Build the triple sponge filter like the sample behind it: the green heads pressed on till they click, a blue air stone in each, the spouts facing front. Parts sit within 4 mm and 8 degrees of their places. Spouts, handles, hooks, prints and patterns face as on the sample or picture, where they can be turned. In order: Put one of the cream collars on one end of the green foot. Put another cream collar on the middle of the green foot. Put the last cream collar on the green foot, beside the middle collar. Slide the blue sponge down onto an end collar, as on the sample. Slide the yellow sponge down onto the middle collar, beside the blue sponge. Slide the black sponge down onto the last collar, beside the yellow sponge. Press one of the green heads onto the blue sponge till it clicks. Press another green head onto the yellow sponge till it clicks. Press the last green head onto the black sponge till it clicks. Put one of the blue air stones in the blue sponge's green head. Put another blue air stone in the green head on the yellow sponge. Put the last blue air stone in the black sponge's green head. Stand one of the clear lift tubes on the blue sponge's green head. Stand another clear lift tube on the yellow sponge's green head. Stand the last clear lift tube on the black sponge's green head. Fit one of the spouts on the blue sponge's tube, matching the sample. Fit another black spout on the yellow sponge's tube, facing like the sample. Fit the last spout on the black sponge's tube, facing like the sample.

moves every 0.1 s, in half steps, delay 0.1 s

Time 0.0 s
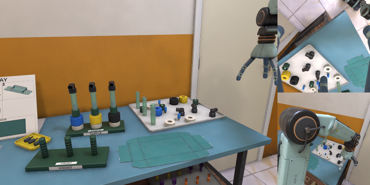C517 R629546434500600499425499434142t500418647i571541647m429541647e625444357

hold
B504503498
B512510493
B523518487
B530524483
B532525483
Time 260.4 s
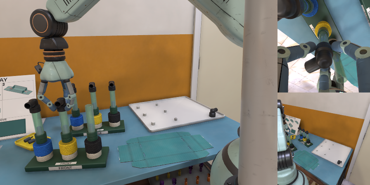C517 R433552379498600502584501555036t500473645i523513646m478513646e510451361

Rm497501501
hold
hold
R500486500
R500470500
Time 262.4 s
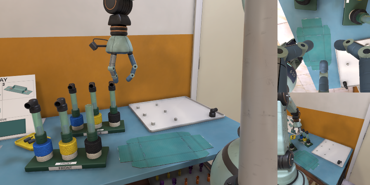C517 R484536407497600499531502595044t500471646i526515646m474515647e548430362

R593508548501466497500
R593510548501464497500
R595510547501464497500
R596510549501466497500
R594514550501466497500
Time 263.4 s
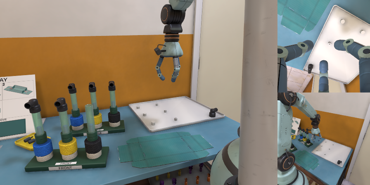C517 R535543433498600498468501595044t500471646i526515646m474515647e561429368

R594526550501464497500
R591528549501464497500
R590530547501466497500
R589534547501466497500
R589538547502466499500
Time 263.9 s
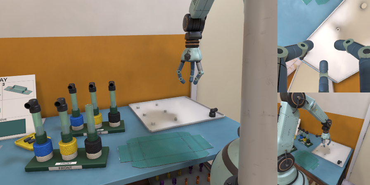C517 R560551446499600498439501579044t500471646i526515646m474515647e566433380

R587542548502466499500
R585546544501464497500
R583552543501464497500
R578558543502466499500
R571568539502466499500
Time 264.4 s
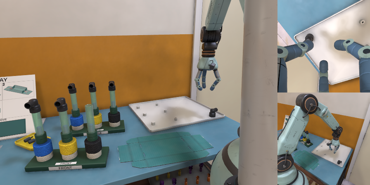C517 R582564459499600498417500555044t500471646i526515646m474515647e575442396

R562576533501466497500
R547582526501468497500
R529578517502472499500
R515562507502480499500
R505542502502488499500
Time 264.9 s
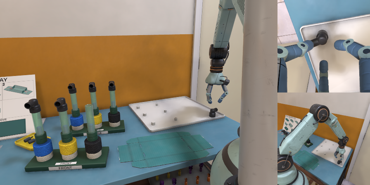C517 R594584465499600499405500531044t500471646i526515646m474515647e582455409

R500520500
hold
hold
R500516500
R500534500
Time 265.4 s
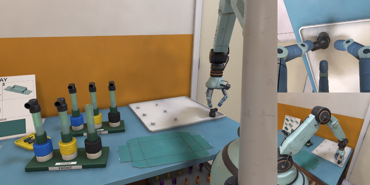C517 R594587465499600499404500529044t500471646i526515646m474515647e582457411

R498550501
R499554503
R500548500
R500534500
R500516500
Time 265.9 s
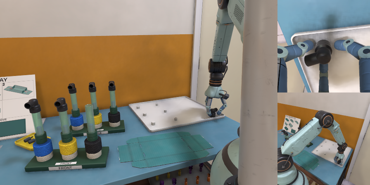C517 R594600465499600499404500529044t500471646i526515646m474515647e583465417

R500504500
hold
hold
Rt500504500i496498500m504497500
hold
Rt500504500m505497500
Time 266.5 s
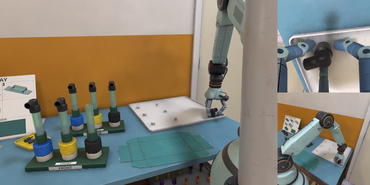C517 R594600465499600499404500529038t500473646i524514646m477513647e583466417

Rt500504500i496498500m505498500
Rt500504501m505498500
Rt500504501i497498501m505498500
Rt500499500i496498500m500500499
Rt500503498i496498498m505497497
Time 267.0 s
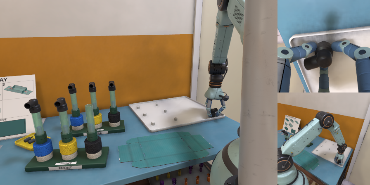C517 R594600465500600499404500529030t500477647i521512647m481512647e583466417

Rt500509496i490494495m511493495
Rt500511496i490494495m513492495
Rm512493495
hold
hold
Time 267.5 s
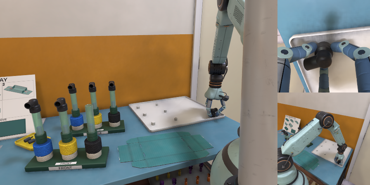C517 R594600465499600499404500529028t500478646i519511646m482511647e583466417

R500486500500502500500i490494495
R500468500500504500500
R497446497500510500500
R489430493500520500500
R476414485500526500500
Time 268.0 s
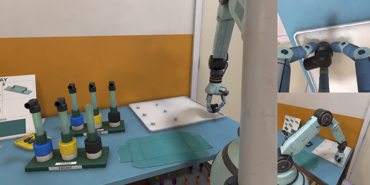C517 R593589464500600500407500537028t500478646i519511646m482511647e582458411

R462408477500530500500i489494495m512492494
R449410469500532500500
R438418462498532501500t500511495i488493494m513491493
R430428459498530501500t500512495i486492493m515490492
R425436456498530501500t500513495i485492493
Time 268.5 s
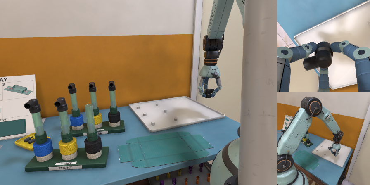C517 R578566455500600500422500562027t500478646i519511646m482511646e573441394

R422442453498532501500
R420446452498532501500
R416452449498532501500
R412456448498532501500i486491493m516489491
R412460448498530501500
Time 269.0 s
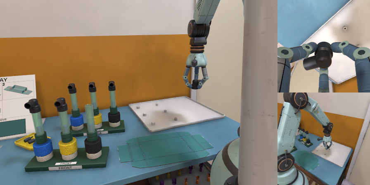C517 R557552441501600500444501583027t500478646i519511646m482511646e565431377

R412464448500530500500
R409468447498532501500
R409472447499532503500
R409474447499532503500
R409476445499532503500
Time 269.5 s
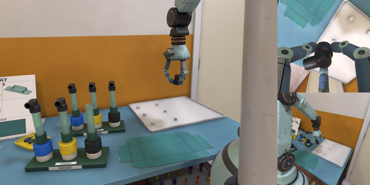C517 R533543427501600500470501596027t500478646i519511646m482511646e561427364

R407478446498532501500
R407480446498530501500
R403482447499530503500
R405486446499532503500
R404488444499532503500
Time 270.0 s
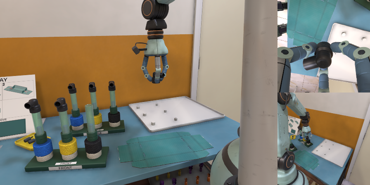C517 R508538411501600499500501600027t500478646i519511646m482511646e557427359

R404490444498532501500
R404492444498532501500
R404496444499532503500
R404498444499530503500
R402500443499532503500
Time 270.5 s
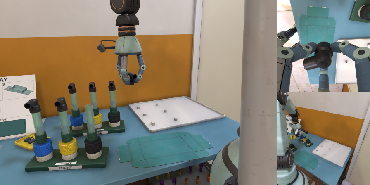C517 R483536395501600499529501596027t500478646i519511646m482511646e548429359

R404506444498532501500
R407512446498530501500
R415518451499528503500
R433524460501524502500
R458528477501516502500
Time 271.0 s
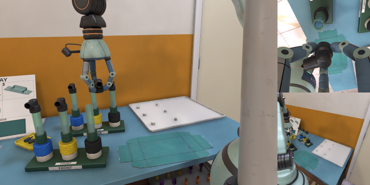C517 R460539381501600499553500585027t500478646i519511646m482511646e533435359

R480528490499510503500t500511495i489493495m513491493
R495516498t500510496i490494496m511492495
R500506500t500509496i491494496
hold
hold
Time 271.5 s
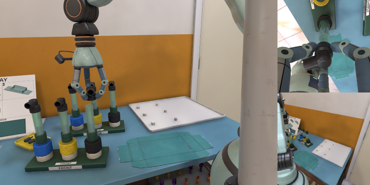C517 R458543380500600498557501582028t500478646i519511646m482511647e530437359

R494508500
R488514502
R486516503499500498500
R486516503
R492512501
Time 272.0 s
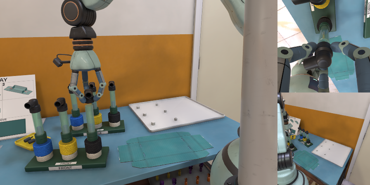C517 R455546380501600498557501582028t500478646i519511646m482511647e526439360

R498508501
R500506500
R500506500498502501500
R500506500498510501500
R500504500500518500500
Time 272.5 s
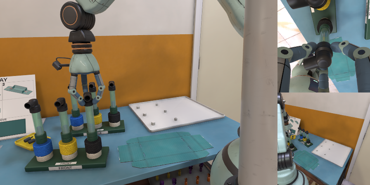C517 R454548380501600497560502580028t500478646i519511646m482511647e525440361

R500504500500522500500
R500504500500522500500
R500506500500524500500
R500510500500522500500t500511496i489494495m512492494
R502508499500514500500t500512495i487493494m513491493
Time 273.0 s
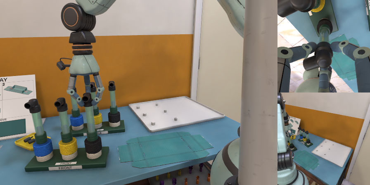C517 R454549380500600497575502566027t500478646i520510646m482511646e525440361

Rt500513494i485493493m514490493
Ri484493493
hold
R500504500500498500500
R500498500500490500500
R500490500500482500500
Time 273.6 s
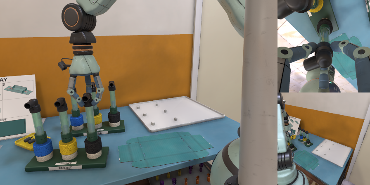C517 R455549380500600497575502566027t500478646i520510646m482511646e525440361

R506482500500476500500
R512478498500474500500t500509496i490495495m510492495
R516480497500476500500
R514484497500480500500
R508492499500488500500i490495496
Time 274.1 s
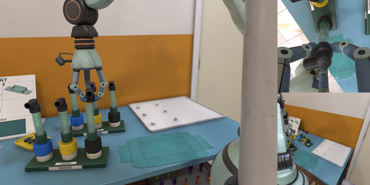C517 R458544380500600497559502581028t500478646i519511646m481510647e529437360

hold
hold
R494506500
R488512502
R484516503501500497500
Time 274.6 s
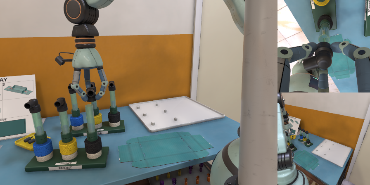C517 R457545380501600497557502582028t500478646i519512646m481510647e528438360

R485514501
R492512501500500500500i491494496m511494495
R498508501
R500506500
R500506500
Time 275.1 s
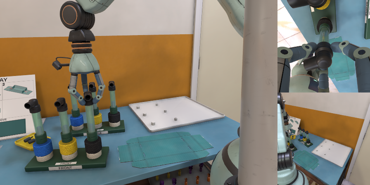C517 R455548380501600498557501582028t500478646i519511646m482511647e525440360

R500506500500510500500
R500504500500518500500
R500504500500522500500
R500506500500524500500
R500508500500524500500i489494495m512492494
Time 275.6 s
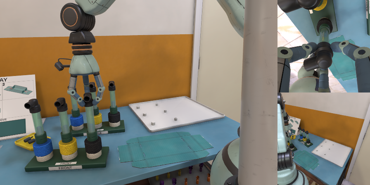C517 R455549380501600497569501572027t500478646i520511646m482511646e525440361

R500508500500522500500t500511496i487493494m513491493
R500508500500514500500t500512495i485493493m514490493
Ri483493492m514489493
hold
hold
R502498499500490500500
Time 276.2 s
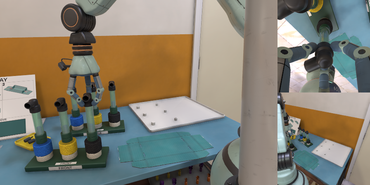C517 R455549380500600497577501564027t500479646i520510646m483511646e525440361

R502490499500482500500
R506482498500476500500
R512478498500474500500t500508497i489495496m510493495
R516480498500476500500i490495496m511493495
R515484499500480500500
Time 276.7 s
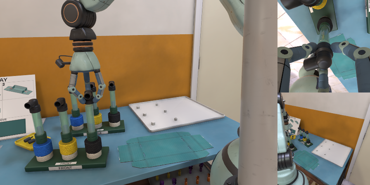C517 R456546380501600497563502577027t500478646i519512646m481510647e528438360

R508490499500488500500
hold
hold
hold
R494506500
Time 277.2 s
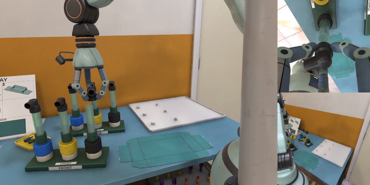C517 R458544380501600497557502582028t500478646i519512646m481510647e529437359

R487514500502500499500
R485516501m512494495
R485514501
R492512501
R498510501
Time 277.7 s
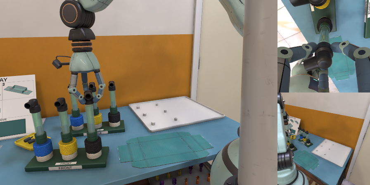C517 R455547380501600498557501582028t500478646i519512646m481511647e526439360

R500506500
R500506500
R500506500502508499500
R500504500502518499500
R500504500500524500500
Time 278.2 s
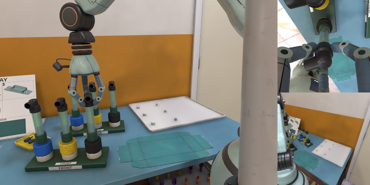C517 R455549380502600499563500578028t500478646i519512646m481511647e525440360

R500504500500524500500
R502506499500524500500
R502508499500522500500
R500506500i490493495m513493493
R500504500500504500500t500510496i488492494m515492492
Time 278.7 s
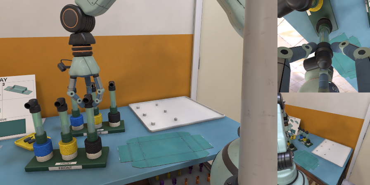C517 R455550380501600499576500565028t500478646i519511646m482511647e525440360

Rt500512495i486492493m516491491
Ri485492493m516491492
Rt500516493i481490490m520488488
R498508501500502500500t500526485i469483478m532482476
R496514501t500533479i461478468m539477466
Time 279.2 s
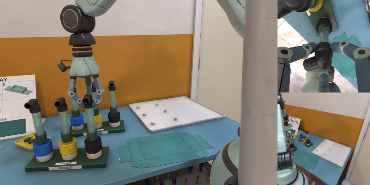C517 R455551380501600499577500564026t500479646i519511645m482510646e524440360

R496516501500502500500t500533479i461478468m540477465
R496518501
R498522501
R500522500t500531480
hold
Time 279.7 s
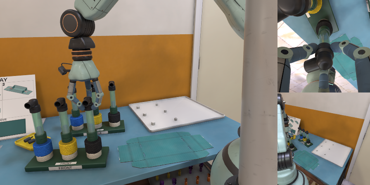C517 R454553380501600499578500563025t500480645i519510645m483511645e523441361

hold
R500508500
R500502500
R500500500
hold
hold
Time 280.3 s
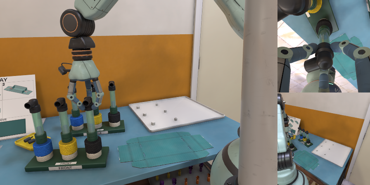C517 R454553380501600499578500563025t500480645i519510645m483511645e523441361

R500500500t500527485i466481476m534480474
R498496501t500523488i471484481m530482479
hold
R500498500t500525486i469483478m531481477
Rt500528483i465481474m535479472
Rt500531481i462479470m538478468
Rt500525486i468482478m532481477
R500500500t500509496i488493494m512493494
Rt500499500i501500500m499500500
Rt500497500i503502500m497501500
Rt500495500i504502500m496502500
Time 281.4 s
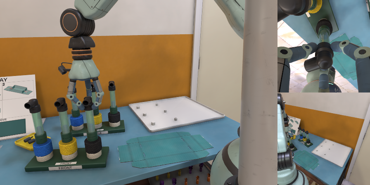C517 R454552380501600499577500563030t500477645i521511646m481512646e523441361

R500502500t500493500i505503500m493504500
Rt500494501i504503501
Ri502502501m496502500
hold
hold
R500486500
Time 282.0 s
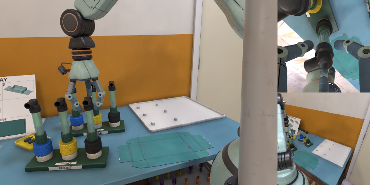C517 R454553380501600499577500563043t500470646i526515647m474515646e523441361

R500470500
R500450500
R503436503
R513430514
R528434531
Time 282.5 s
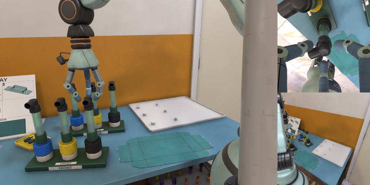C517 R455541381501600499577500563043t500470646i526515647m474515646e529437359

R544452553
R555472568
R557482567
R550486559
R536490542
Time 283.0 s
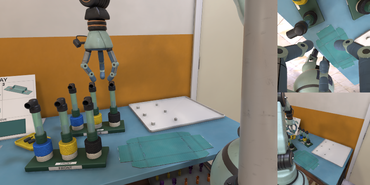C517 R467531396501600498577501563043t500470646i526515647m474515646e539433362

R524494527
R513498514
hold
R500500500
hold
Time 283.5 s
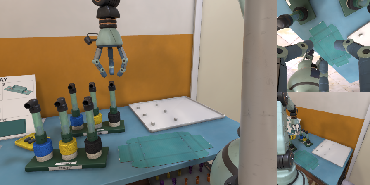C517 R472529401501600498577500563043t500470646i526515647m474515646e541432363

hold
hold
hold
hold
hold
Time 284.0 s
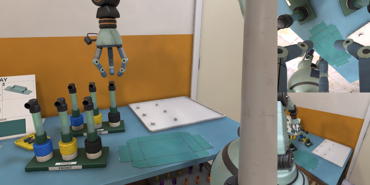C517 R472529401501600499577500563043t500470646i526515647m474515646e541432363

hold
hold
hold
hold
hold
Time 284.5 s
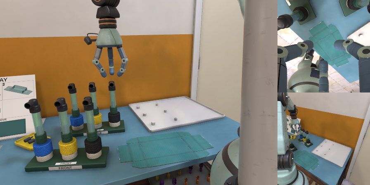C517 R472529401501600499577500563043t500470646i526515647m474515646e541432363

done
